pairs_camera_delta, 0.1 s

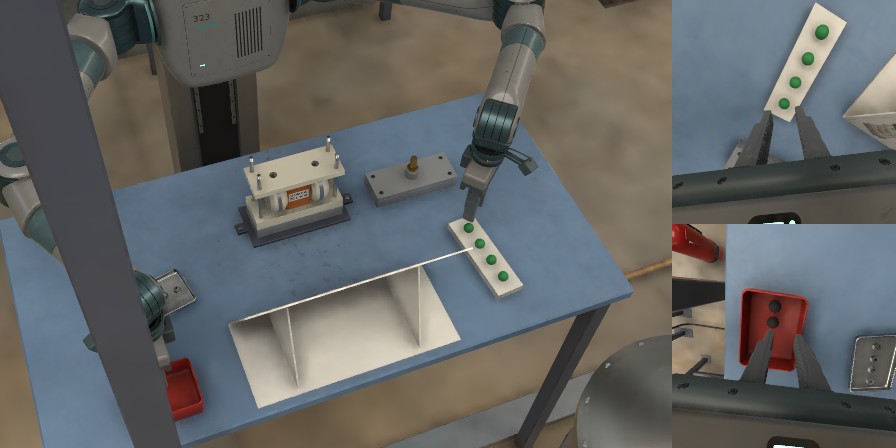R -325 273 1611, -4 59 80, -37 -76 54, 31. L 284 -34 1832, -4 59 81, -47 70 -54, 35. Base. Camera 2420, 3 -59 -81

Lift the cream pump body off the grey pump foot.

R: position x=+11 y=-69 z=+12 grip=+40 | L: position x=+0 y=+0 z=+0 | base forward=+0 left=+0 turn_left=+0.0
